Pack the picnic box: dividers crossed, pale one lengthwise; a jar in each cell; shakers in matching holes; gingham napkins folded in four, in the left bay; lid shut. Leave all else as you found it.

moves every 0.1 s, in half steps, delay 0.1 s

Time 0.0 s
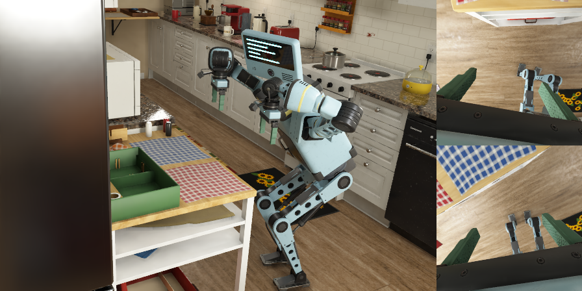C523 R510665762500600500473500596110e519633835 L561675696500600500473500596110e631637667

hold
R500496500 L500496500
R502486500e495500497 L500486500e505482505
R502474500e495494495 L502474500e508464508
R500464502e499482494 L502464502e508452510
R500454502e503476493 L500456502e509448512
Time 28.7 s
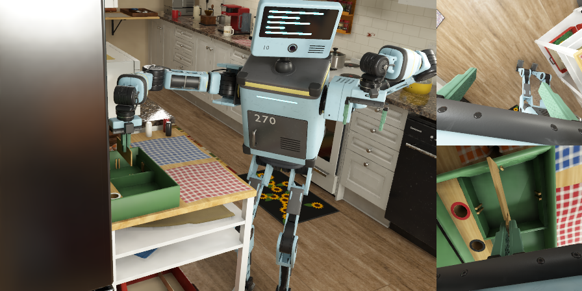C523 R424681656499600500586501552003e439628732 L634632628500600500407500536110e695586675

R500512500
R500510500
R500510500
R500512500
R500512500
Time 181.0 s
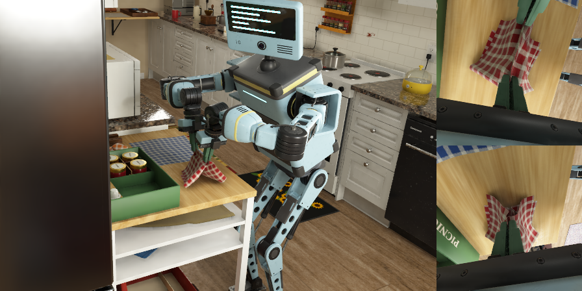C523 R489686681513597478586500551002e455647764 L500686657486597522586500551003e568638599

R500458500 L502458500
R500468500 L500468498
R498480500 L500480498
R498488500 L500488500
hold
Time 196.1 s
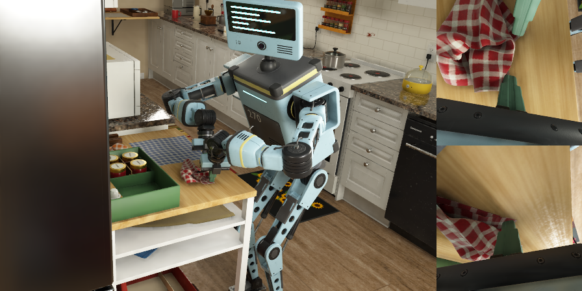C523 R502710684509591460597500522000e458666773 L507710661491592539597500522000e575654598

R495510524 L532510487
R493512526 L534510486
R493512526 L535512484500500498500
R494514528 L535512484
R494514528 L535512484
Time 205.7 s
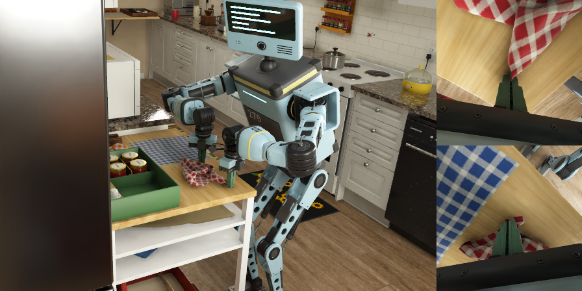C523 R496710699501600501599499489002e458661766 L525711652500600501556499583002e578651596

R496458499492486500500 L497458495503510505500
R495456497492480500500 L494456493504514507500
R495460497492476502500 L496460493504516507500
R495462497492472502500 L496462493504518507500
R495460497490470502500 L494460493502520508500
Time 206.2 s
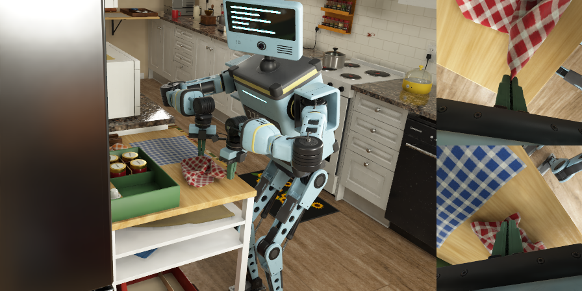C523 R495699699500600494600500504002e456655768 L524700650495600504565500576002e582646594

R493456497490470502500 L494456491502520510500
R494454499490470502500 L494454491504520509500
R493450497490470502500 L494450491504520509500
R495448497492470502500 L494448491504520509500e520474496
R495446497490470500500 L496446491504520507500
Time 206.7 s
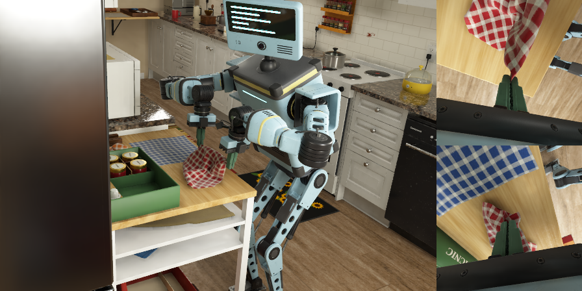C523 R493687698501599484595504532002e454649772 L522687648487599509578504562001e587641593

R496444499490474500500 L498444492504516509500
R496442501490478500500 L499442494504514509500
R500440500490486500500 L499440496506510509500
R500438502487494499500 L502438498508504510500
R498438502487498497500 L503438497508502510500
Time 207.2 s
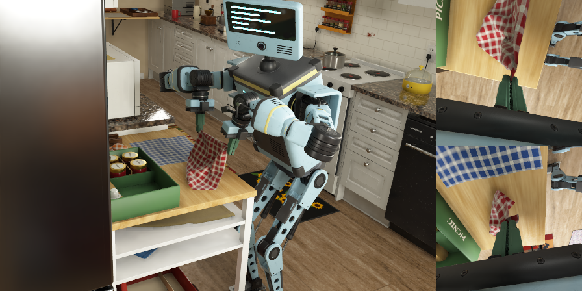C523 R492671698504597475585509552002e453642775 L522671646480597516586509551001e592635592

R498436502487500497500 L504436499506502509500
R500436502489500498500e499466513 L503436497506502509500e516476500
R501436504489498498500 L503436497508500508500e517474502
R501436504489498498500 L503436497508500508500
R499438504489500498500 L503440497506502509500
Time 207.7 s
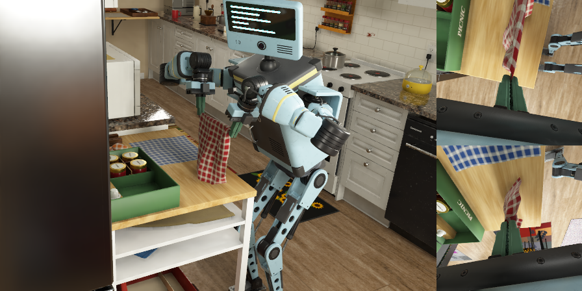C523 R493653699507593464585514552002e452634778 L522653646471593524585514550001e597629592

R499448504491500498500 L503448497506502507500
R498458502494500499500 L503458497505500505500
R498472502 L503472495503500503500
R498484502498500500500 L501484496
L501494496
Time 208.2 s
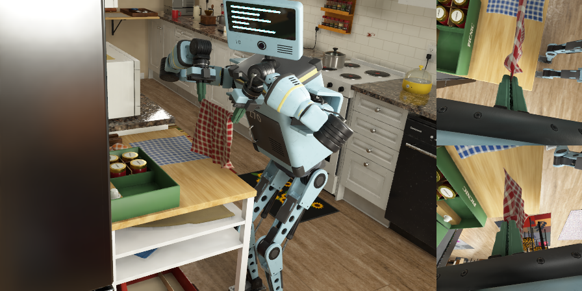C523 R493641699508590457584517551002e453629780 L523641646466590529585516550001e599626593

R497500503
hold
L501500496
hold
hold
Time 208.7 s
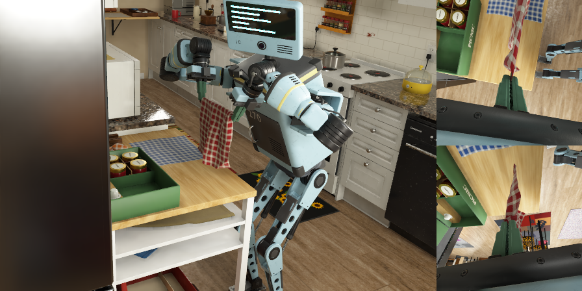C523 R493639699509589455584517551002e453629780 L523640646466589529585516550001e599626593

hold
hold
hold
hold
hold
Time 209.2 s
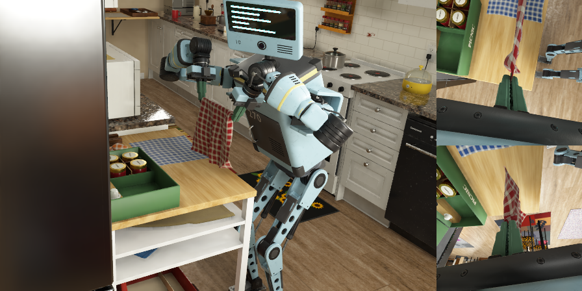C523 R493639699509589455584517551002e453629780 L523639646466589529585516550001e599626593

hold
hold
hold
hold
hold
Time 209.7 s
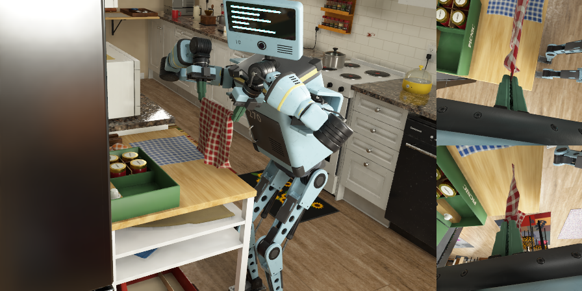C523 R493639699509589455584517551002e453629780 L523639646466589529585516550001e599626593

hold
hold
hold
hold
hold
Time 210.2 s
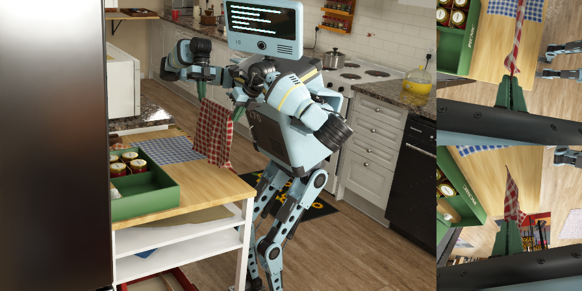C523 R493639699509589455584517551002e453629780 L523639646466589529585516550001e599626593

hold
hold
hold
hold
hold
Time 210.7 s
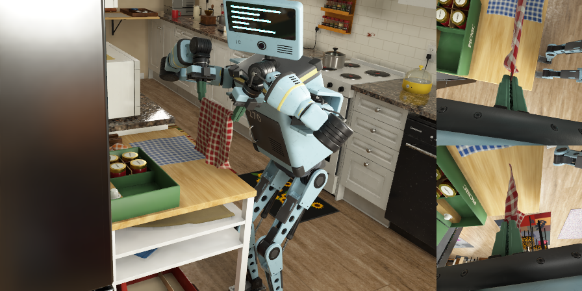C523 R493639699509589455584517551002e453629780 L523639646466589529585516550001e599626593

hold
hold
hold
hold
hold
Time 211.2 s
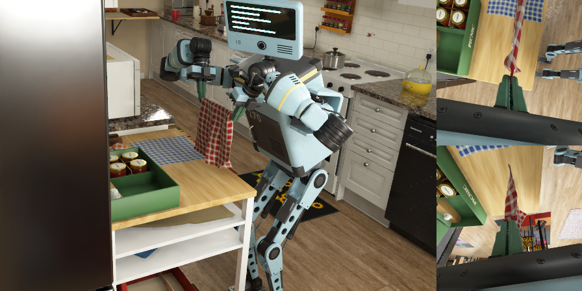C523 R493639699509589455584517551002e453629780 L523639646466589529585516550001e599626593

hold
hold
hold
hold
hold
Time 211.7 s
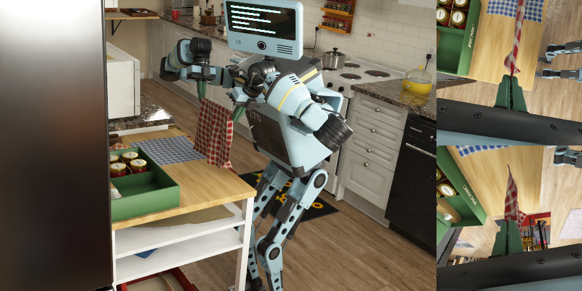C523 R493639699509589455584517551002e453629780 L523639646466589529585516550001e599626593

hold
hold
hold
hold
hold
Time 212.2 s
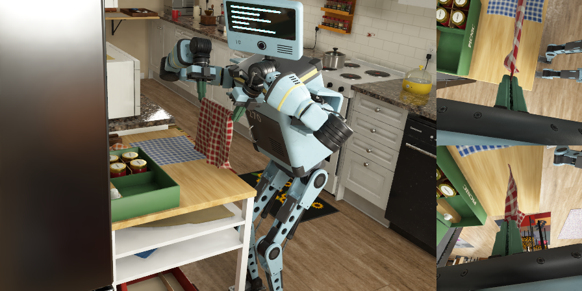C523 R493639699509589455584517551002e453629780 L523639646466589529585516550001e599626593

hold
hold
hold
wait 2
R501504504502500500500 L504504499
R506506507504500499500 L509506502
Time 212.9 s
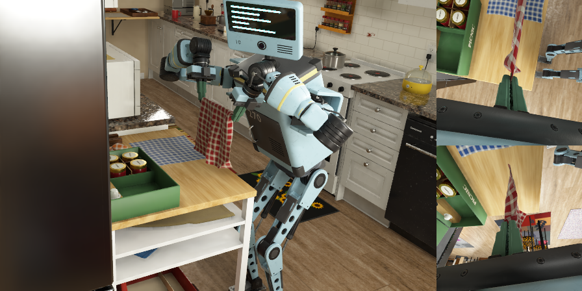C523 R493639699509589455584517551002e453629780 L523639646466589529585516550001e599626593

R513510512506502499500 L515510505501498496500
R522514516505502497500 L523514509503498493500
R531520520507500494500 L532520516503498493500
R536526523508500492500 L537526521502500491500
R533536521510502492500 L533534519503500487500
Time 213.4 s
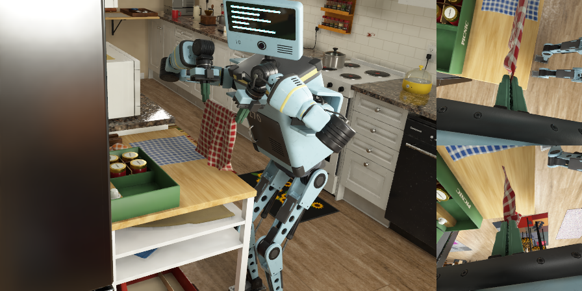C523 R498642702511590458585513551002e453630780 L528642649468590530585513551001e601627593

R522542518510502492500 L523540513503498487500
R503546505512500491500 L504544501501498487500
R486546493511500494500 L488544490501500487500e487510499
R472540484509500496500 L473538481500500490500e481510498
R465530481509500496500 L466530477500500492500e471510500
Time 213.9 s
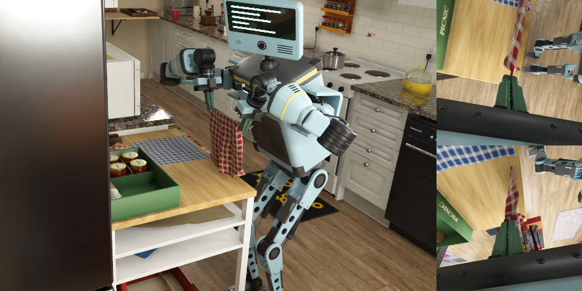C523 R502652704518592466586502551002e452636779 L531653651478592532586502551001e602630592

R460522478508500498500 L462524476500500492500e467504501
R458522476506500499500 L460520474498500492500
R456518477506500499500 L457514473
R456516477506502499500 L457514473499498494500
R456514475506502499500 L458514474
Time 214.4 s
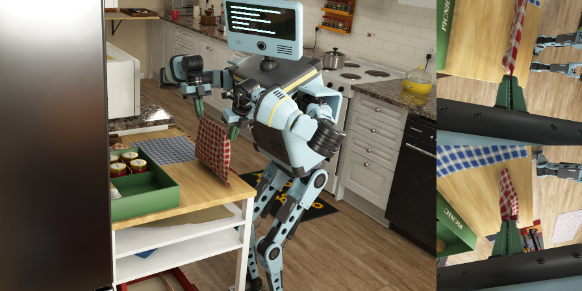C523 R491658698521594472586496552002e452640778 L521658645484593532586497551001e593632592

R456514475506500499500 L457514473499500496500
R458514474504500501500 L457512473497500497500
R456514475504500501500 L457512473497500497500
R456514475504500501500 L455514473497500497500
R458516474504500501500 L458516474497500497500
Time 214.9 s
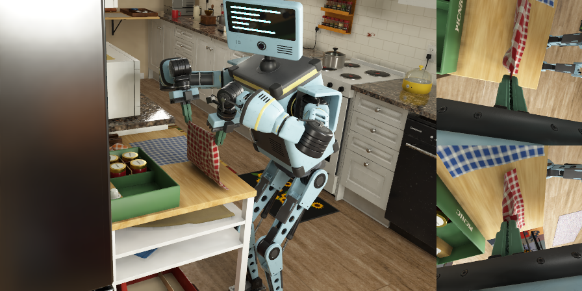C523 R480661691522594475586493551002e453641774 L509661638488594531586494551001e584633594

R458522476505500503500 L460522474495500497500
R460528478505500505500 L462528476494500499500e471500508
R465536479504500507500 L465534479492500500500
R467540481504500507500 L469538480492500500500
R472546484504500507500 L472544484492500500500
